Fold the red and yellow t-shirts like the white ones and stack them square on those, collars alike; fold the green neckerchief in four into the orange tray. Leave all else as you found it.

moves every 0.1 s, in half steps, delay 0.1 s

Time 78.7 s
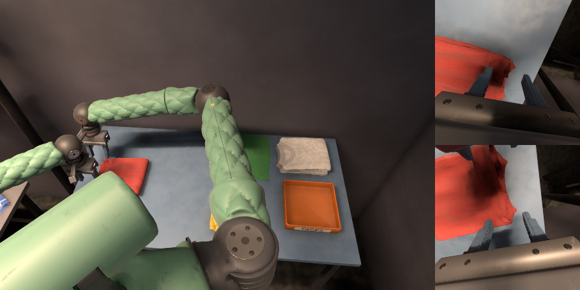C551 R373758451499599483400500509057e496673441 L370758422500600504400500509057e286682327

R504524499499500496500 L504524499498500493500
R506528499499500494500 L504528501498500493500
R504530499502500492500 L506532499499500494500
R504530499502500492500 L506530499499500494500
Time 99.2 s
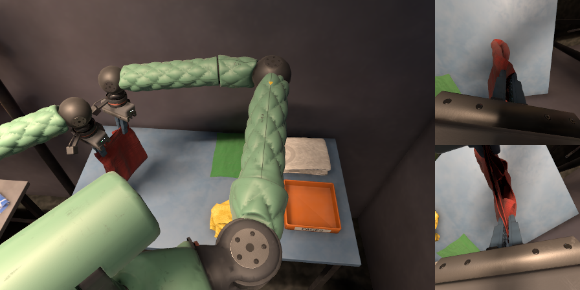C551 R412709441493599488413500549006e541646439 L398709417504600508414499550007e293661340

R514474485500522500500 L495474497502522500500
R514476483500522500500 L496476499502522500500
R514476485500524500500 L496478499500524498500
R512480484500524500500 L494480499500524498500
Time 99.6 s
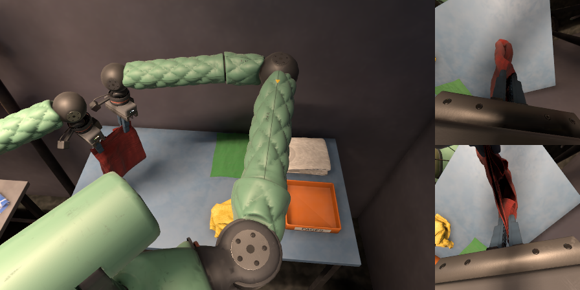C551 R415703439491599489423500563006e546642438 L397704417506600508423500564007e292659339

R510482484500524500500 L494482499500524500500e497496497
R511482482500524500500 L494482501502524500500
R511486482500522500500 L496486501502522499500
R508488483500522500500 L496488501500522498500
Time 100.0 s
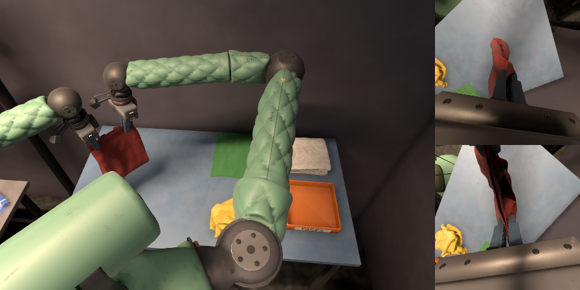C551 R417700435489599491435500576006e549640436 L395700417508599507436499577007e291657338

R506488483498522500500e502492499 L496488501500522500500
R506490483498522500500 L496490501500522500500
R506492485500522498500 L496492501500522500500
R506494485500522498500 L496494501500522498500
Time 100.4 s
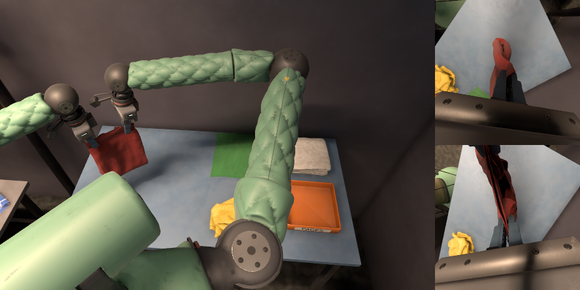C551 R419699432488599492449500586006e552637435 L394699418510599506449500586007e291657337

R504494483500520500500 L496496501500520498500
R504496484500516500500 L496496501500516500500
R502496490500510500500 L498496500502510500500
hold
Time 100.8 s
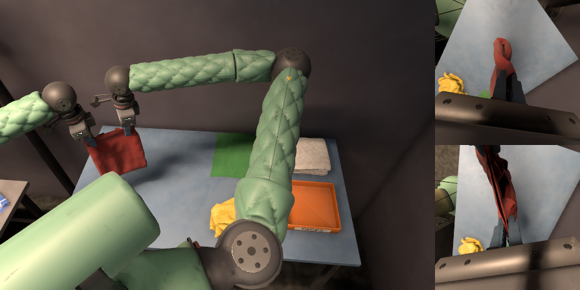C551 R420698430487599494461500592006e553636435 L393698419511599505461500592007e291658337

hold
hold
hold
hold
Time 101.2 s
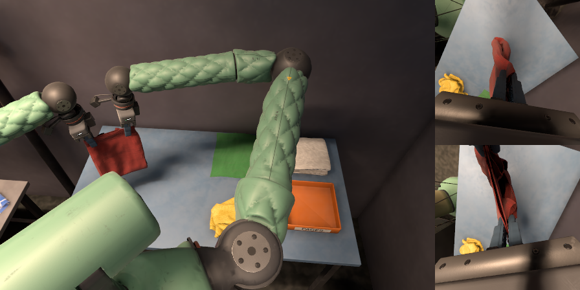C551 R420698430487599494461501592006e553636435 L393698419511599505462499592007e290658337

R499496496 L499496496
hold
hold
hold
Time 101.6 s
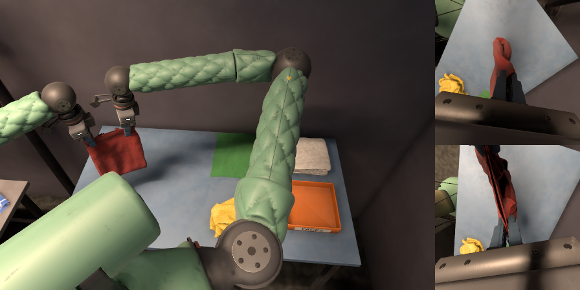C551 R420698430487599494461501592006e553636435 L393698418511599505462499592007e290658337

hold
B500500495
B500500487
B500500477
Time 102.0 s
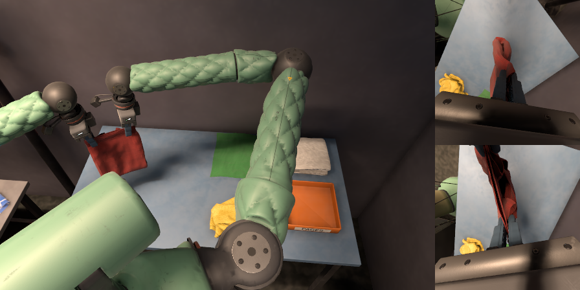C551 R421698430487599494462501593006e554636434 L395698419511599505463499593007e291658337

B500500467
B500499459
B501499451
B501499443
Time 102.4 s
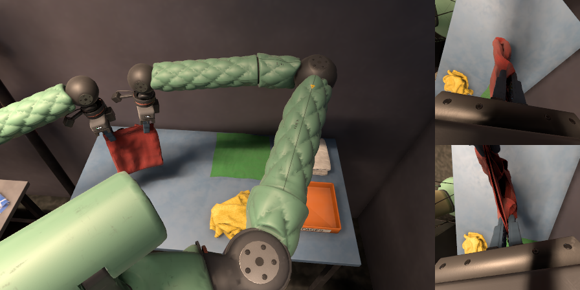C551 R439698434487599496472501596006e569636425 L411698426512599504473499596007e298658353

B500499436
B500499431
B501499426
R501496496500502500490 B501499423
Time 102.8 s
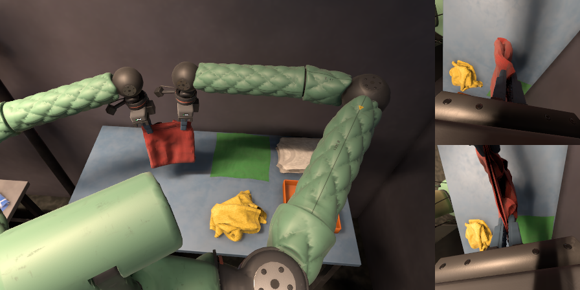C551 R473698436486599498492501600006e597636403 L444698434512599501492499600007e317658383

B500499421
B500499419
R499496498 B501499418
B501499420
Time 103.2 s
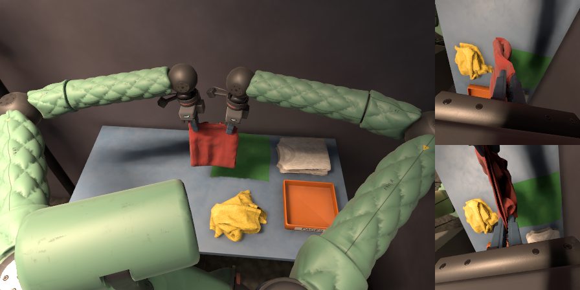C551 R513698429486599502516501599005e626636368 L485698434512599499516500599007e349658415

B500499422
B500499427
B501499431
B501499437
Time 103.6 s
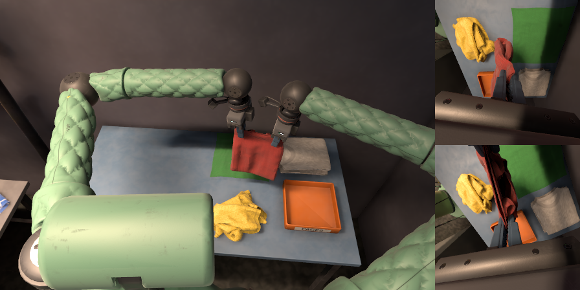C551 R549698415486599505538501592005e645636328 L523698425511599496538499592007e387658439

B500499443
B500499452
R494496499500500498500 B500500459
B500500467
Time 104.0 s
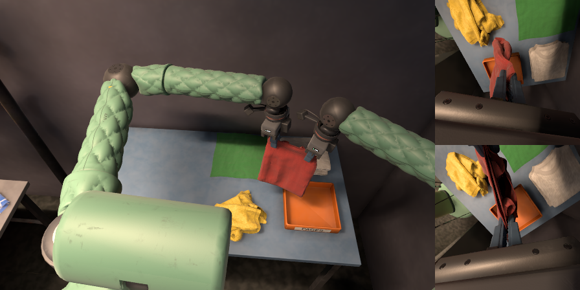C551 R572698399487599507553501585005e653636297 L548698414510599494553499585007e418658450

B500500477
B500500488
hold
hold
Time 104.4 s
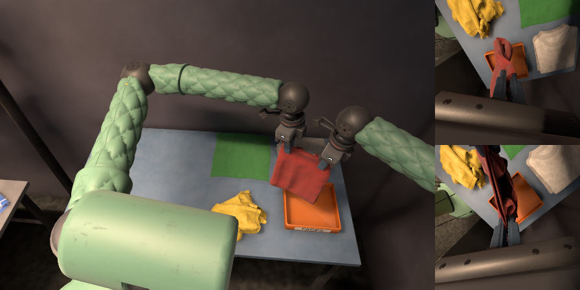C551 R580698392488599508558500582005e655636283 L556698409510599494558499582007e432658453

hold
hold
hold
hold
